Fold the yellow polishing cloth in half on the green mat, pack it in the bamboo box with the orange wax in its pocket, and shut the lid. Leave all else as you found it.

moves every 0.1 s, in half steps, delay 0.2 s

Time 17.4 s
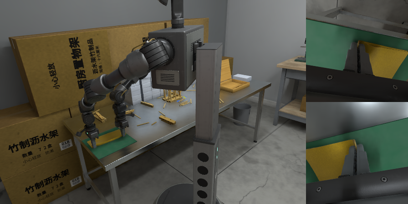C523 R433695570500600500559500419003e469587600 L388695540500600500441500581002e417585504

R497476507500502500500 L497476504
R497450506 L496452501500502500500
R499430504500504498500 L498432502500504500500
R501418504500504498500 L502418502
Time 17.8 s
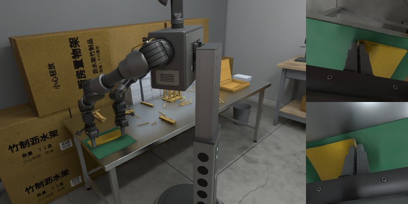C523 R432692571500600500558500419003e468584605 L388692541500600500442500581002e413581500

R504418509 L507414505498502500500
R514418521e493446556 L518418514498500500500
R524424535500496500500e498442565 L532424525498496498500
R534428547498492500500e507446577 L545430531498492498500
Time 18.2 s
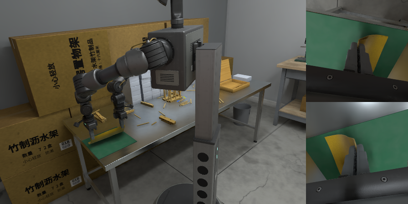C523 R433675572500600500557500418003e466574614 L388675542499600500443499582002e407570494

R543434553498490498500 L554432537500488500500
R546432556500488498500 L560432538500488500500
R544434555500486498500e519442569 L560432536500488500500e496462522
R543436553500486498500e516430562 L556436535498488498500e498448530
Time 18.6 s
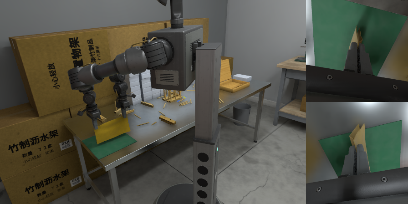C523 R440660582500600500561500421003e469563630 L398660548499600500438499578002e405563495

R539444548500488498500e520436555 L553442533498488498500e499442536
R530458536500492498500 L540458526498492498500e502448533
R520472524 L525472517500494500500
R508486512500498498500 L513488507
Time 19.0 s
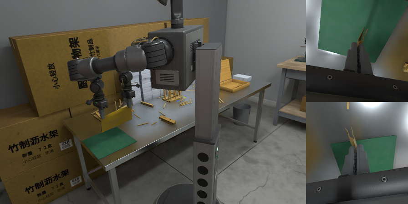C523 R447649591499600500568500426003e472553640 L408649555500600500432500574002e404555500

R502496502500498500500
L498500498
hold
hold
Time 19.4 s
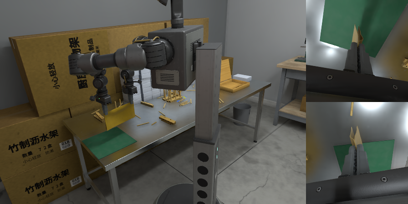C523 R450645594500600500569500428003e474550643 L412645557500600500431500572002e405551502

hold
hold
R500500500
hold
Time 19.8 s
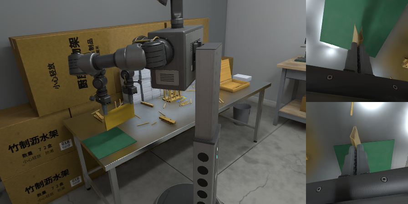C523 R450645595500600500569500428003e474550643 L412645557500600500431500572002e405551502

hold
hold
hold
hold
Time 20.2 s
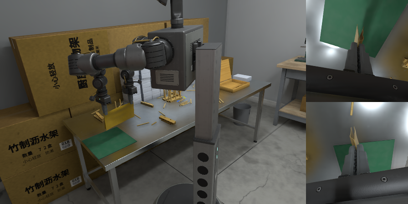C523 R450645595500600500569500428003e474550643 L411645557500600500431500572002e405551502

hold
hold
hold
hold
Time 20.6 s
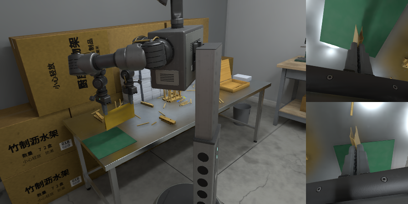C523 R450645595500600500569500428003e474550644 L411645557500600500431500572002e405551502

hold
hold
hold
hold
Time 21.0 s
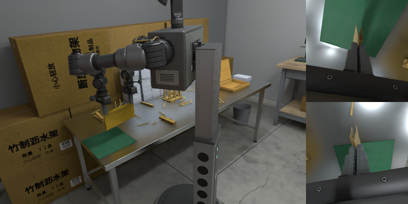C523 R450645595500600500569500428003e474550643 L411645557500600500431500572002e405551502

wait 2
B500500502
B498500508
B496500517
B494500527
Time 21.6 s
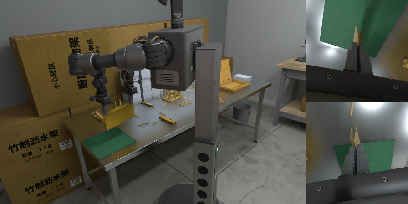C523 R450645594500600500569500428003e473550643 L411645557500600500430500572002e405551501

B492500536
R501498496 L501500494 B490500544
B488499551
L500500498 B486499558
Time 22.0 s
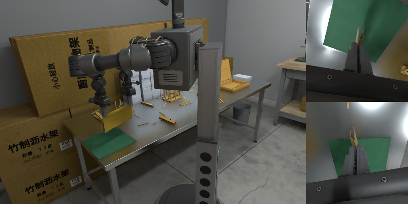C523 R446645585500600500575500434003e465550634 L412645544500600500424500565002e411551486

B485499564
B484499570
R500500498 L500498498 B482499576
B481499578
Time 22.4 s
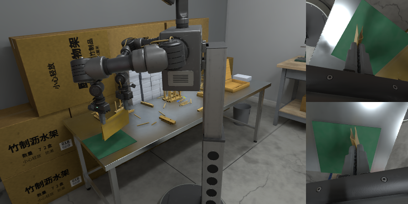C523 R442645566500600500586500449003e451550616 L415645519500600500414500551002e426551461

B481499582
B481498584
L502500498 B481498584
L502500498 B481498582
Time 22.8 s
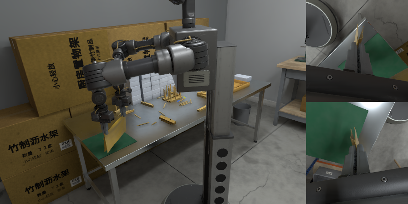C523 R442645539500600500596500470003e439550590 L427645487500600500404500529002e452551433

B481498580
B481499578
B482499574
B484499571
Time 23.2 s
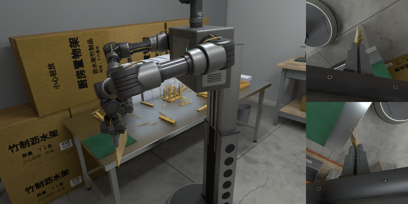C523 R449645512500600500600500495003e433550561 L447645458500600500400500505002e484551412

L500500502 B485499567
B487499560
L498500502 B488499552
B490499544
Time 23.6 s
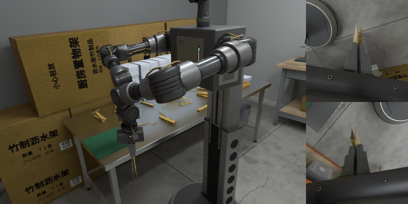C523 R460645492500600500599500515003e434550538 L469645439500600500401500485002e513551401

R499500504 B491499536
B494499527
L498500502 B496499518
R498500502 B498499509
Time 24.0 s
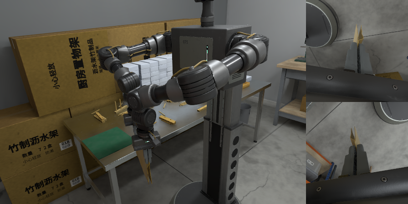C523 R468645481500600500596500527003e436550525 L484645430500600500404500473002e530551398

R496500501 B498499503
L498500502 B495499501
B490499500
R504498503 B485499499
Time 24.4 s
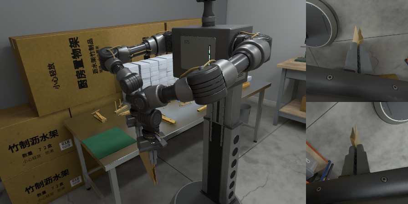C523 R470645480500600500596500529003e437550523 L486645428500600500405500470002e533551398

B480500497
B475500496
B471500496
B466500497
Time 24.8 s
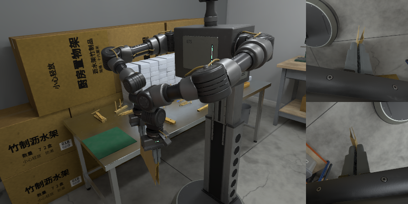C523 R476645483500600500595500530003e444550528 L492645432500600500405500470002e540551403

B462500496
B457500496
B453500496
B449500497
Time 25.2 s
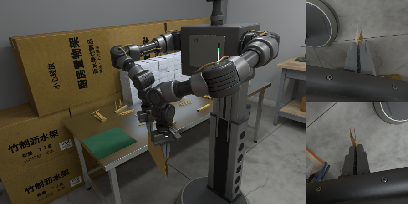C523 R487645492500600500595500530003e456550538 L504645441500600500405500470002e552551412

B446500497
B443501497
B440501496
B437501498
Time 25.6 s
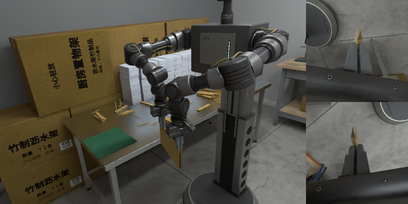C523 R502645504500600500595500530003e469550548 L519645453500600500405500470002e565551423

B434501499
B431501499
B429501500
B427500501
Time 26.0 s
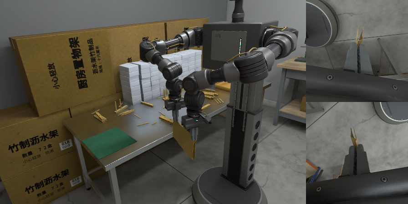C523 R526645523500600500596500529003e497550570 L542645472500600500404500471002e591551444

B426500501
B424500500
B424500500
B424500500
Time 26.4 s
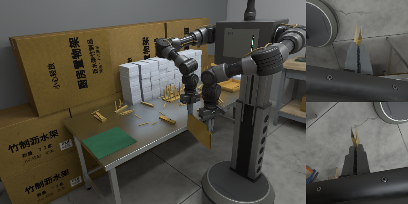C523 R551645542500600500596500529003e522550589 L567645491500600500404500471002e616551463

B422500500
B423500500
B423500500
B424500500
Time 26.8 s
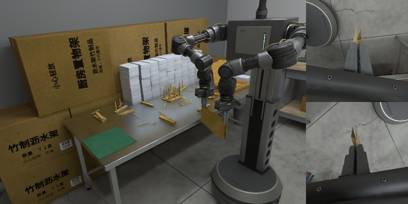C523 R577645562500600500596500529003e548550608 L593645511500600500404500471002e642551482

B425500500
B427500500
B427500499
B430500499
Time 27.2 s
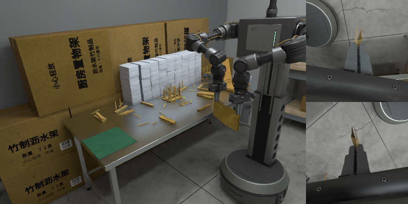C523 R603645581500600500596500529003e573550627 L619645530500600500404500471002e668551501

B432500499
B435500500
B438500500
B441500500
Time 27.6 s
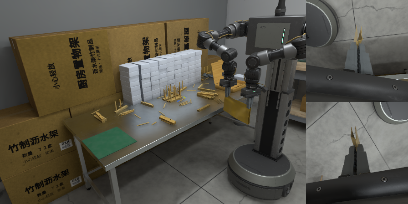C523 R627645600500600500596500529003e597550645 L643645548500600500404500471002e691551519

B444500500
B447500500
B451500500
B456500500
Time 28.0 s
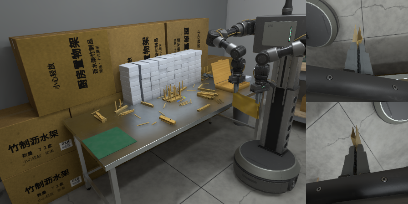C523 R646645614500600500596500529003e616550660 L662645563500600500404500471002e710551534

B459500500
B463500499
B468501499
B472501500
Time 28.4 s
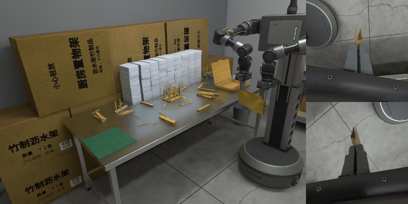C523 R661645626500600500596500529003e630550670 L677645574500600500404500471002e724551544

B477500502
B482500503
B487500501
B492500500
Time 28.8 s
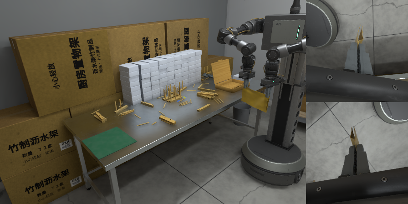C523 R670645633500600500596500529003e638550677 L686645581500600500404500471002e732551550

B497500499
B499500495
B500500488
B500500480
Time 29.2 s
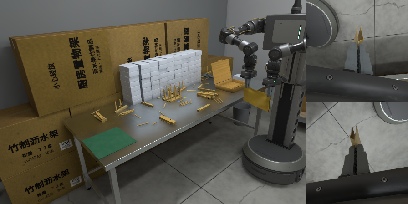C523 R672645634500600500596500529003e640550678 L689645583500600500404500471002e734551552

B501500472
B500500464
R499500504 L497500504 B500500456
B500500449
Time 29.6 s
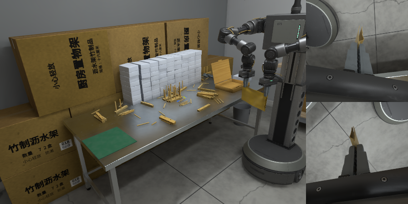C523 R670645641500600500597500522003e640550689 L682645588500600500403500477002e724551555

B500500442
R500500502 B500500437
B500500431
B500500427
